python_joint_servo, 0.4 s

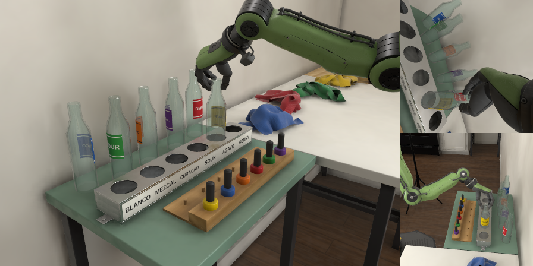R joints 12 30 101 -75 -7, 536 -427 1017, -1 -56 -83, 100 -2 0, 20, tips 15 29 124, 21 65 126, 3 65 125, -12 60 121. Torso joints 844. Base. Camera 330 396 1237, 27 -88 -38, -96 -29 -1
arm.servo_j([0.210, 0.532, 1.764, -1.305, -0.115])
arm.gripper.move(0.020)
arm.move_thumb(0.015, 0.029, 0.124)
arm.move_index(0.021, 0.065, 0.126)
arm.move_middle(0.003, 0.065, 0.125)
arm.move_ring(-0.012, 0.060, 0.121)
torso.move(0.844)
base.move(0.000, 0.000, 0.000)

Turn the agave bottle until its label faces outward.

arm.servo_j([0.275, 0.524, 1.716, -1.410, 0.072])
arm.gripper.move(0.005)
arm.move_thumb(0.016, 0.039, 0.122)
arm.move_index(0.020, 0.056, 0.123)
arm.move_middle(0.004, 0.061, 0.124)
arm.move_ring(-0.012, 0.060, 0.122)
